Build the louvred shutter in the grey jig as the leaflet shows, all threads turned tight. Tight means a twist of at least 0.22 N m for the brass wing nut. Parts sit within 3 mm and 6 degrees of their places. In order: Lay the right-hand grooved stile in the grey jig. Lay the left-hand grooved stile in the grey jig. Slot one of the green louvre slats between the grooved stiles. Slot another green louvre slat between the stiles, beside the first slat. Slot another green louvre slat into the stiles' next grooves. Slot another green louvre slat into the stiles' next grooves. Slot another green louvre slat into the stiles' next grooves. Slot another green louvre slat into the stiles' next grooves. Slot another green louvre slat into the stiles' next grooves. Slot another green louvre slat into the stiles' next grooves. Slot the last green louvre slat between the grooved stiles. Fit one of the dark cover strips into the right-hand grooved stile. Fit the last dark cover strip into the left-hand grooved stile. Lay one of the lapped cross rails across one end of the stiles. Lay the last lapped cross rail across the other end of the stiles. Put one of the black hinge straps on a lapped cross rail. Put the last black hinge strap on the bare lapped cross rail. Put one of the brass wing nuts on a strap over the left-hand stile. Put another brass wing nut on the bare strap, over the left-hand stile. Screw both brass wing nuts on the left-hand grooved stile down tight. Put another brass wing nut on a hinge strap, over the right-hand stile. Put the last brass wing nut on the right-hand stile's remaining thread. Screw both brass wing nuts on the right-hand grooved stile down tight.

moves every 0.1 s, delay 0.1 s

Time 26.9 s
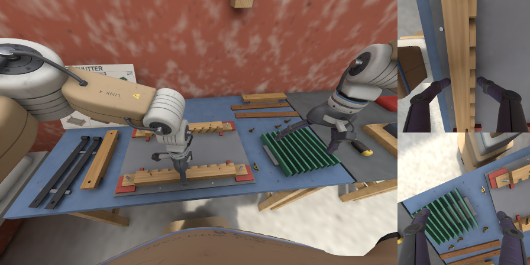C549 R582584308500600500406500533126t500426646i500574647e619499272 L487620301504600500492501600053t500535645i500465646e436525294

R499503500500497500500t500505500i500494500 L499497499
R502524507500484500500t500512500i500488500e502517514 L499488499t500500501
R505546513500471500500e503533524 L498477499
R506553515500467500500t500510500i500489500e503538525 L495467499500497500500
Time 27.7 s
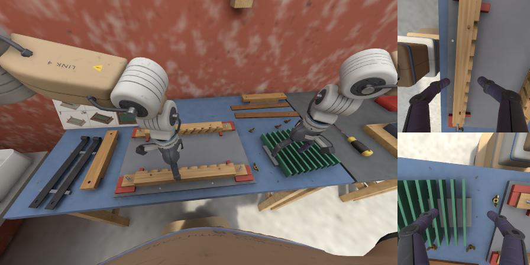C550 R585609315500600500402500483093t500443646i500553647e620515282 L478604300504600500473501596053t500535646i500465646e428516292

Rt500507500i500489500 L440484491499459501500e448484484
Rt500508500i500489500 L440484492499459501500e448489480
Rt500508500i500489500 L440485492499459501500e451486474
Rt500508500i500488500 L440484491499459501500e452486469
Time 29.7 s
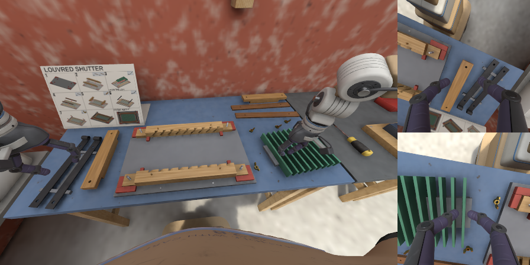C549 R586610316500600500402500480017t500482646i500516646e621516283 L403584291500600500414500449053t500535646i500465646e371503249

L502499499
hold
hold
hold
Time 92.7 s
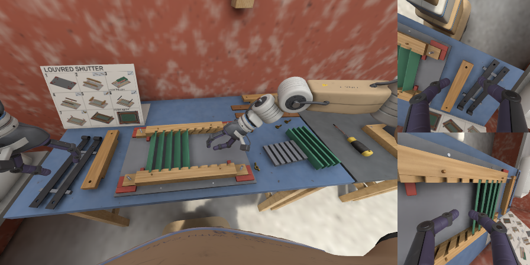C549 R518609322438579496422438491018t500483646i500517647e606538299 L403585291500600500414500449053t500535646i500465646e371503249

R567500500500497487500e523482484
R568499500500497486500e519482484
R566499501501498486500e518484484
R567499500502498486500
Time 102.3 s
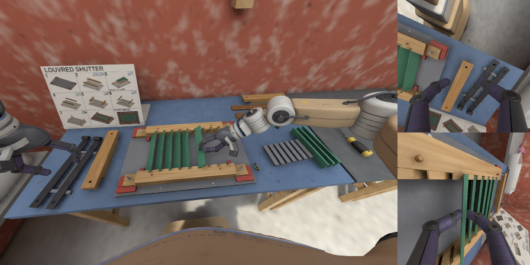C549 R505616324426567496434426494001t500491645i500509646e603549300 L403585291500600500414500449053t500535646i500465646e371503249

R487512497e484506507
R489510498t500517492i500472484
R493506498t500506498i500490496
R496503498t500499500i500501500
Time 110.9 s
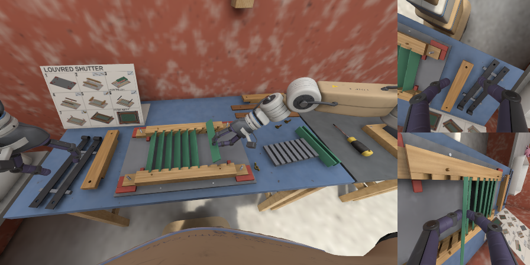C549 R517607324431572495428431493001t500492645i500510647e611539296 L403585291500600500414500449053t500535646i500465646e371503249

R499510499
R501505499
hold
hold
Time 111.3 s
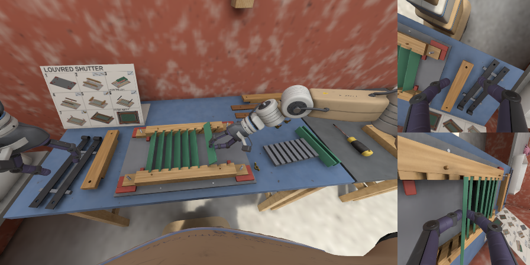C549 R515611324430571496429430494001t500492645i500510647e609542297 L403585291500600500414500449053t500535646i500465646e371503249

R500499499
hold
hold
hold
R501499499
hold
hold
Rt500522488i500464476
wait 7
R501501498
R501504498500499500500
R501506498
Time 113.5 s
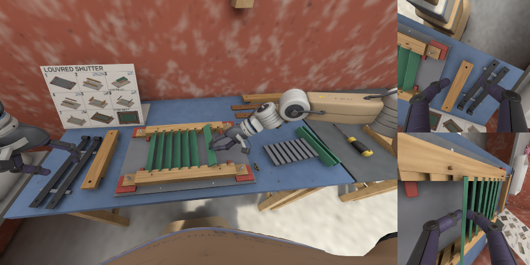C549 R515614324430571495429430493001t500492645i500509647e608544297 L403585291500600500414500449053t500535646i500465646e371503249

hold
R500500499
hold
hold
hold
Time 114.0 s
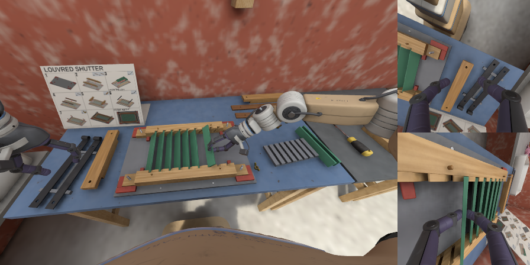C549 R514615324430571495429430493001t500492645i500509647e608545298 L403585291500600500414500449053t500535646i500465646e371503249

R494504498e492500505
R488510498
R487512498
R489510498t500517492i500471484
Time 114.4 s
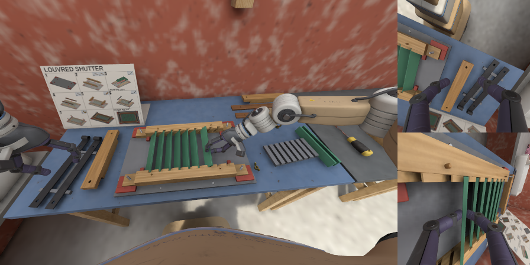C549 R511618323430571495429430493001t500492645i500509647e605545299 L403585291500600500414500449053t500535646i500465646e371503249

R493506498t500506498i500489496
R497503499t500499500i500501500
R499501498t500497500i500503500
Rt500495499i500505499
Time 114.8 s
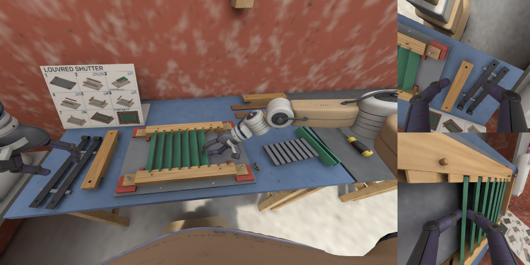C549 R509621323430571495429430493005t500490646i500511648e602548300 L403585291500600500414500449053t500535646i500465646e371503249

Rt500493500i500505499
Rt500495500
Ri500502500
hold
R502497499
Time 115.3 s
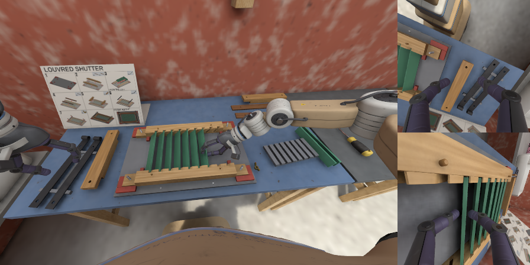C549 R508621323430571495429430493017t500483646i500516647e602548300 L403585291500600500414500449053t500535646i500465646e371503249

R507490500
R514482500t500499500i500501500
R518471500500500499500
R521465500500499498500
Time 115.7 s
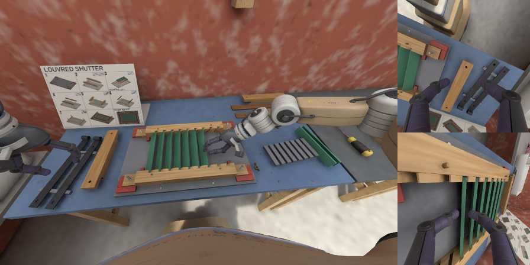C549 R513615323430571496429430493018t500483646i500517647e607544298 L403585291500600500414500449053t500535646i500465646e371503249

R536474501500499494500
R552489501500498490500
R564497501501498488500e522479483
R566499501501498487500
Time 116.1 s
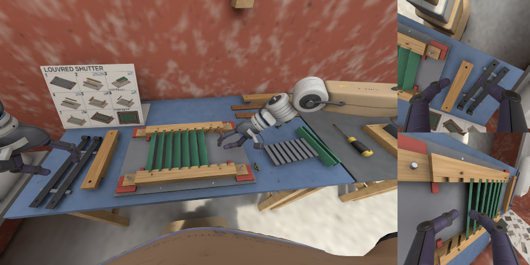C549 R529609324437578495423437492018t500482646i500517647e613538294 L403585291500600500414500449053t500535646i500465646e371503249

R566499501501498487500
R566499501501497487500
R565499501501497487500
R565500501501498487500
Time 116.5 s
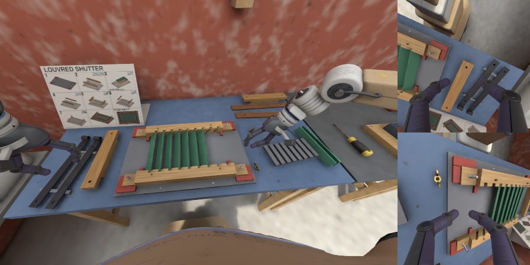C549 R556609325451587495414451488018t500482646i500517647e622531286 L403585291500600500414500449053t500535646i500465646e371503249

R566500501501498487500e508489489
R565500501501498487500e506489491
R566499501502498486500e504489492
R565499501502497486500
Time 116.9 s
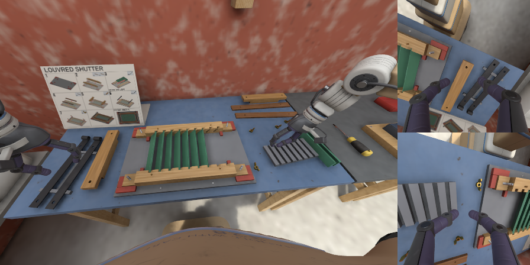C549 R582609325467594496407466486018t500482646i500517647e626527280 L403585291500600500414500449053t500535646i500465646e371503249

R566499501502497486500
R566500501502498487500
R566500501502498487500
R565500501502498487500
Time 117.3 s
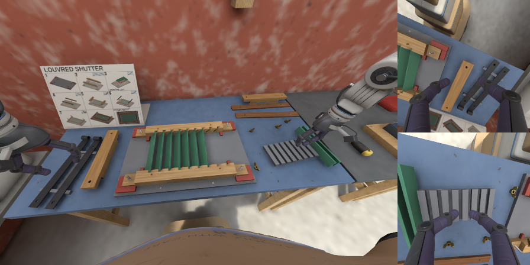C549 R609609326483599498403483482018t500482646i500517647e629525277 L403584291500600500414500449053t500535646i500465646e371503249

R556499501502498488500
R543499500502499490500
R530499500501499492500
R518498499
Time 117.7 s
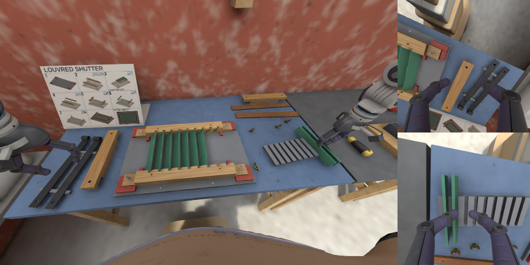C549 R632610326498600500402498479018t500482646i500517647e629525275 L403584291500600500414500449053t500535646i500465646e371503249

R508498499
hold
hold
hold
hold
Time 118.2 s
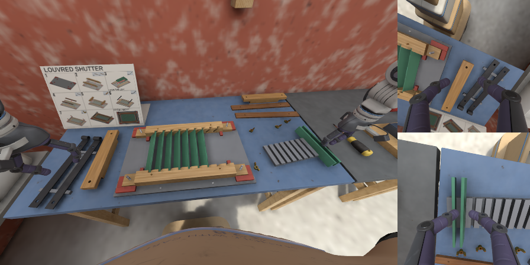C549 R634610326499600500402499479018t500482646i500517647e629525275 L403584291500600500414500449053t500535646i500465646e371503249

hold
R498498499
hold
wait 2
R500511500
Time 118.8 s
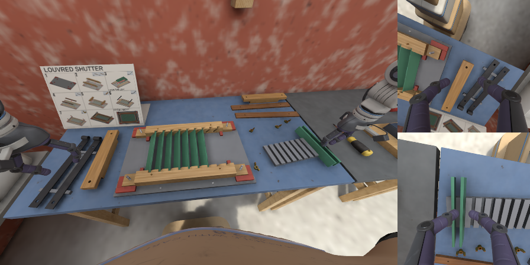C549 R633610327499600500402499479018t500482646i500517647e629525276 L403584291500600500414500449053t500535646i500465646e371503249

R500522500
R500524500
R500519500t500504500i500495500
R500512499501500499500
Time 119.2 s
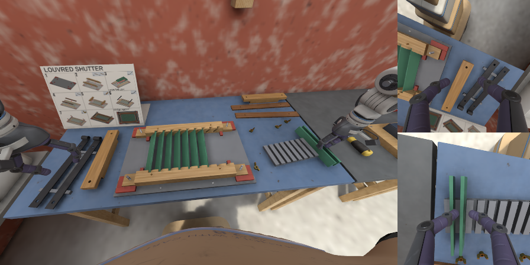C549 R634618327499600499402499479018t500482646i500517647e629529277 L403584291500600500414500449053t500535646i500465646e371503249

R500506499t500504500i500495500
R499502498t500504500i500495500
Rt500504500i500495500
R499498499t500504500i500495500
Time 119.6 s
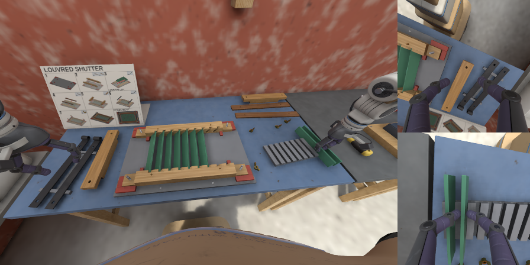C549 R634621327500600500402500479009t500487646i500512647e629530277 L403584291500600500414500449053t500535646i500465646e371503249

Rt500501500i500498499
Rt500509496i500485493
Rt500517490i500473484
R499496499t500523487i500466478
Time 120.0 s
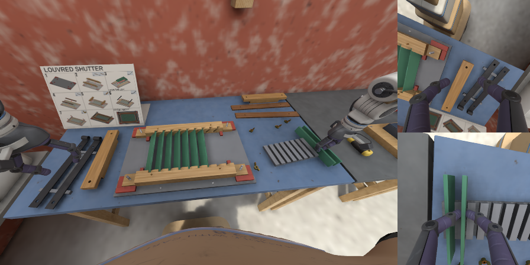C549 R634621327500600500402500479005t500489646i500510647e629530277 L403584291500600500414500449053t500535646i500465646e371503249

R499484499
R499470499
R497462499
R492461498500500501500
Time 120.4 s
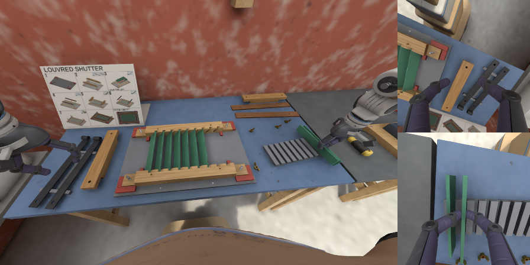C549 R634613327500600500402500479002t500491645i500509646e629526276 L403584291500600500414500449053t500535646i500465646e371503249

R477473498499501504500
R461486498498502508500
R451496498497502511500
R447499498497502512500e494495507
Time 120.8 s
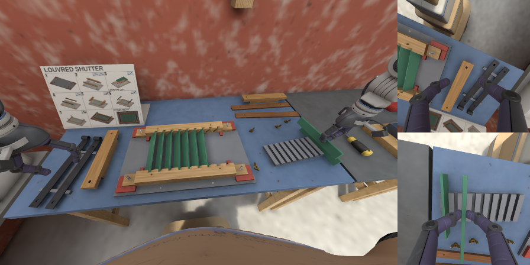C549 R623604327493600499402493481002t500491645i500509646e629524276 L403584291500600500414500449053t500535646i500465646e371503249

R447500498498502511500
R447499497498502511500
R446500497498502512500
R446500498499502513500
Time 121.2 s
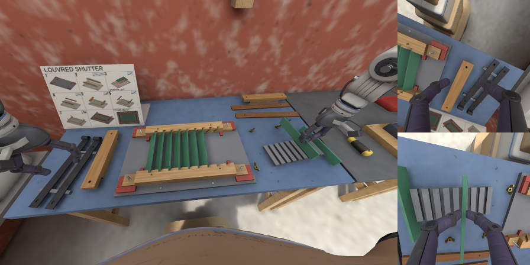C549 R601605327478598496404478484002t500491645i500509646e627524278 L403585291500600500414500449053t500535646i500465646e371503249

R446500498499502513500
R447500497499502512500
R446500498499501512500
R447500498499502512500
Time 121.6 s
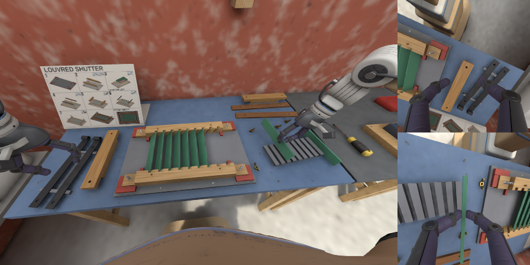C549 R579605326463593495408462487002t500491645i500509646e626527281 L403585291500600500414500449053t500535646i500465646e371503249

R447500498499502512500
R447501498499502512500
R446501498499502513500e491510512
R446501497499502513500
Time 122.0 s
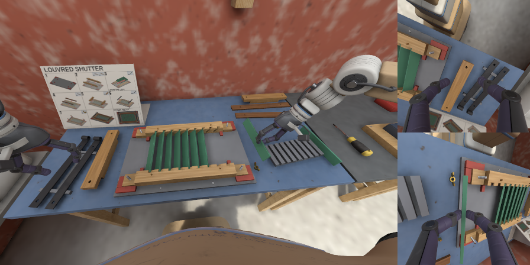C549 R560606326450587495414450489002t500491645i500509646e624531284 L403585291500600500414500449053t500535646i500465646e371503249

R446500498500502512500
R448500498500502512500
R449502498500502512500
R454504498500502511500
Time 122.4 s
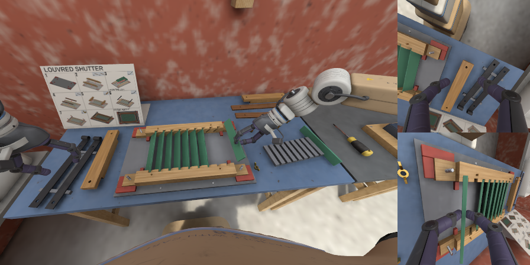C549 R535606325435576495424435493002t500491645i500509646e617537291 L403585291500600500414500449053t500535646i500465646e371503249

R472509498500502507500
R489512499
R499510499
R501505499
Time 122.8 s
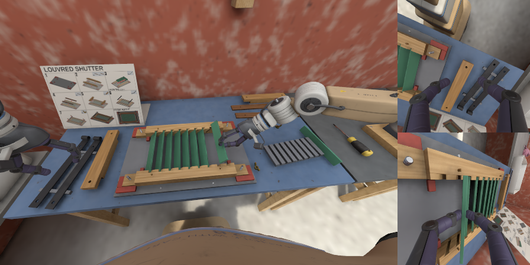C549 R525610325430571496429429494002t500491645i500509646e615542293 L403585291500600500414500449053t500535646i500465646e371503249

R501501500
hold
hold
R500499499
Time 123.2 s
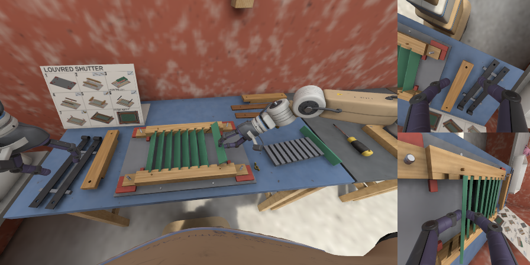C549 R525611325429571496429429494002t500491645i500509646e615543293 L403585291500600500414500449053t500535646i500465646e371503249

hold
hold
hold
R501499498
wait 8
R500501499
R500504499
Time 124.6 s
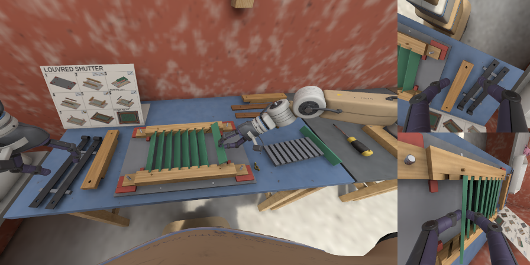C549 R525611325429571496429429494002t500491645i500509646e615543293 L403585291500600500414500449053t500535646i500465646e371503249

R500505499501500500500
R500504499
R499504498
R497504498e495500504
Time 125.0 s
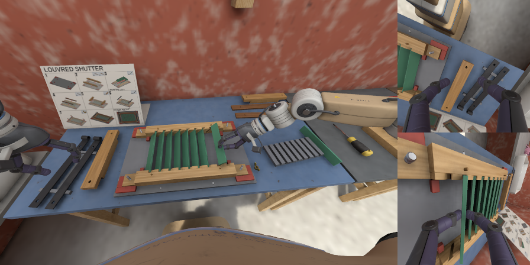C549 R525613325429571497429429494002t500491645i500509646e615544293 L403585291500600500414500449053t500535646i500465646e371503249

R497503498
R498501499
hold
hold
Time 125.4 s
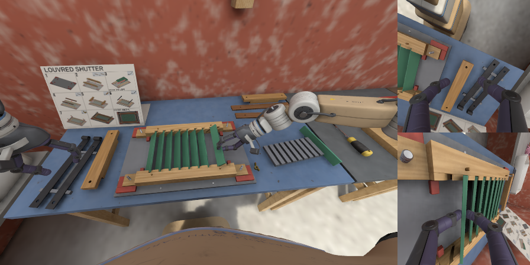C549 R524616325429571497429429493002t500491645i500509646e614544294 L403585291500600500414500449053t500535646i500465646e371503249

R494504498
R488510498
R486513498
R489510498t500516492i500474485
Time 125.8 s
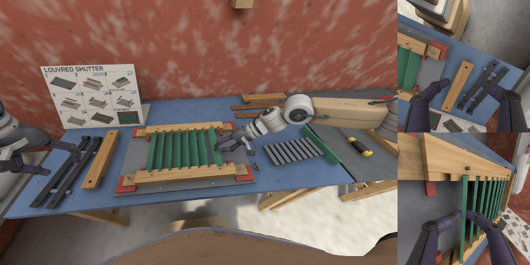C549 R520619325429571496429429494002t500491645i500509646e611547295 L403585291500600500414500449053t500535646i500465646e371503249

R493506498t500506498i500490496
R496503498t500499500i500501500
Rt500497500i500503500
Rt500496500i500504500
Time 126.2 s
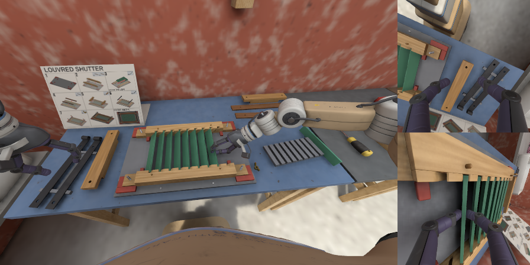C549 R518621324429571497429429493006t500489645i500511647e609548296 L403585291500600500414500449053t500535646i500465646e371503249

hold
Ri500503500
Rt500499500
Rt500498500i500502500
R502497499
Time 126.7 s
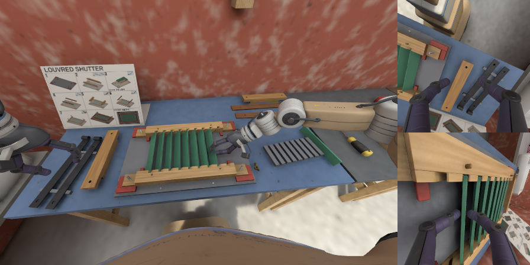C549 R518621324429571497429429493012t500486645i500514646e609548296 L403585291500600500414500449053t500535646i500465646e371503249

R507491500
R513482500t500498501i500502500
R517471500500500499500
R520466500500500498500
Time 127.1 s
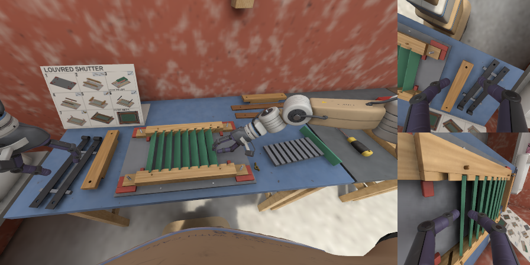C549 R521617324430571497429429493016t500483646i500516646e611546295 L403585291500600500414500449053t500535646i500465646e371503249

R534476500500499494500
R550489501500498490500e515477488
R561497501500497488500
R565499502501497487500
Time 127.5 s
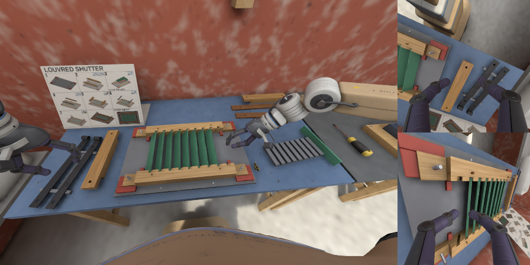C549 R537609325437577496423437492018t500483646i500517647e618538290 L403585291500600500414500449053t500535646i500465646e371503249

R564499501501497487500
R564499501501498487500
R565499501501498487500
R564499501501497487500
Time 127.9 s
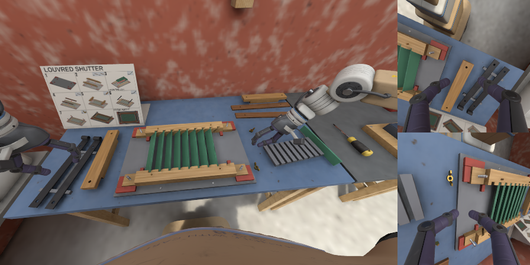C549 R564609326451587496414451489018t500483646i500517647e625532283 L403585291500600500414500449053t500535646i500465646e371503249

R563500501501497487500e503487494
R563500501501498486500e503489495
R564499502501498486500e500491498
R564500501501498486500e500495499
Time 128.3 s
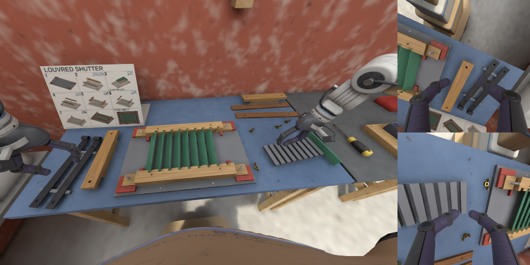C549 R593609327469595496406468485018t500483646i500517647e628527278 L403585291500600500414500449053t500535646i500465646e371503249

R565500501502498486500e500493498
R564499501502497486500e499495500
R564499501502497486500e498496502
R563499501502498487500e497498504
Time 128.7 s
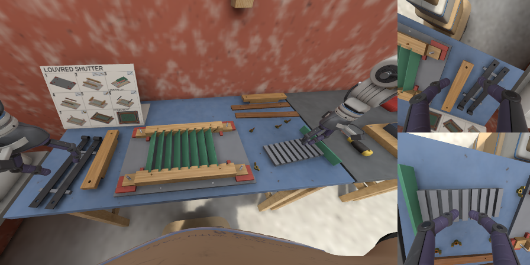C549 R619609328486599498403485481018t500483646i500517647e628526277 L403584291500600500414500449053t500535646i500465646e371503249

R554499501502498488500e497499504
R543499501501498490500e496500505
R528499500501499493500e496499505
R517499500501499495500
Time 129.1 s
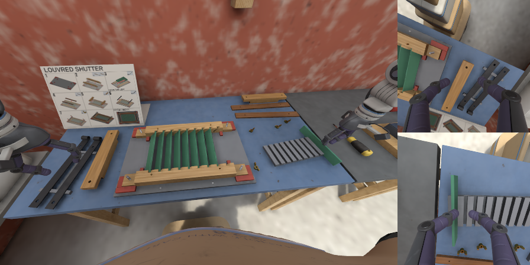C549 R638610328497600499402497479018t500483646i500517647e627525278 L403584291500600500414500449053t500535646i500465646e371503249

hold
R502498499
hold
hold
hold
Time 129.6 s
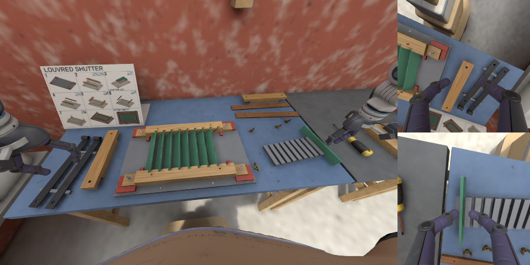C549 R640610328500600500402500478018t500483646i500517647e627525278 L403584291500600500414500449053t500535646i500465646e371503249

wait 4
R501510499
R503521499500501500500
R503524499
R501520499t500506500i500495500
